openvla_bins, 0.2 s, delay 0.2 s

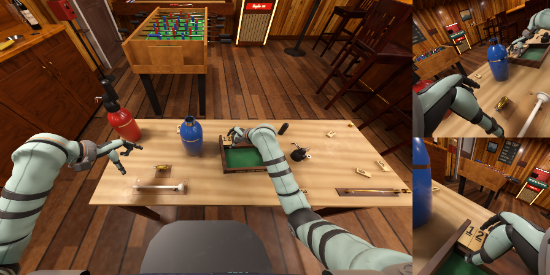R 113 14 664, -42 56 71, -6 -80 59, 37, tips 13 5 105, 12 74 106, 5 37 55. L -257 75 479, 40 64 65, -29 76 -57, 61, tips 13 11 103, 13 -89 104, 5 -37 62. Base. Head 0 46. Camera 581, 0 -60 -80

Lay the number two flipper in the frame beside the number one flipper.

128 128 128 128 128 128 119 128 128 128 128 128 128 128 128 129 128 128 128 128 128 128 191 128 128 128 128 128 128 128 128 128 128 128 128 128 128
